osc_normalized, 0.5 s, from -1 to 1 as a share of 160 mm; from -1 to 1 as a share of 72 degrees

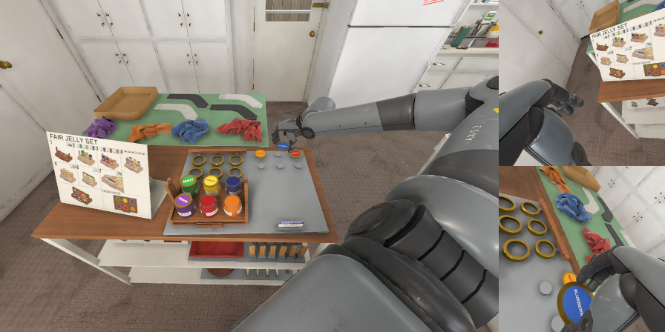R 524 -496 202, 2 -1 -100, 100 8 2, 58, tips 17 10 124, 27 84 125, 6 84 125, -13 41 61. L 416 421 444, 0 0 -100, -100 0 0, 96, tips 17 13 122, 29 -106 123, 6 -107 125, -18 -107 121. Base. Head -35 46. Camera 116 -46 692, 57 -40 -72, -57 -82 0

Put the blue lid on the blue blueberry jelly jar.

[0.080, 0.740, 0.031, 0.005, -0.001, -0.110, 0.10, 0.000, 0.000, 0.000, 0.000, 0.000, 0.000, 0.000, 0.000, 0.000, 0.000, 0.000, 0.000, 0.000, 0.000, 0.000, 0.000, 0.000, 0.000, -1.00, 0.000, 0.000, 0.000, 0.000, 0.000, 0.000, 0.000, 0.000, 0.000, 0.000, 0.000, 0.000, 0.000, 0.000, 0.000, 0.000, 0.000]
